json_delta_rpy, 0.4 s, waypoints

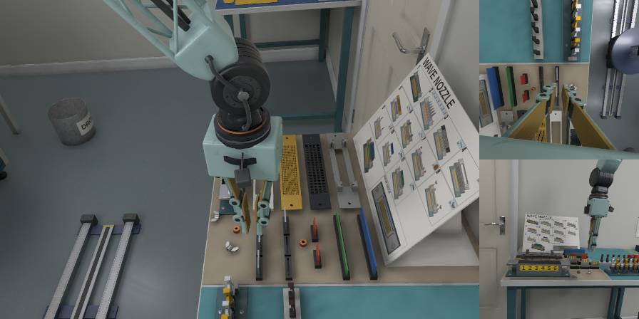R 817 178 125, 0 2 -100, -99 15 0, 16. Camera 868 -335 766, -9 73 -67, 100 4 -9

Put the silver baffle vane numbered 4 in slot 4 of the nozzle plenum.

{"arm": {"position": {"x": 7.3, "y": -33.3, "z": -33.5}, "rotation": {"roll": -0.8, "pitch": 0.1, "yaw": 8.5}, "grip": 0.10}}
